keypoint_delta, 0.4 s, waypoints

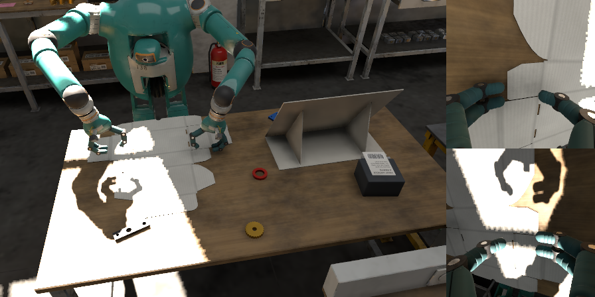R -387 819 939, 30 95 6, -94 30 -18, 43, tips 0 -31 135, 12 29 130, -12 29 130. L -70 875 1001, -30 95 -6, -93 -31 -18, 49, tips 0 35 132, 12 -31 131, -12 -31 131. Base. Camera 902, 0 66 75, 100 0 0

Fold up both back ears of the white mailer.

R491556497505499500496502499t500498496i500502501m500502501 L499500500505501501496498499t500497498i500500499m500500499 B500500500
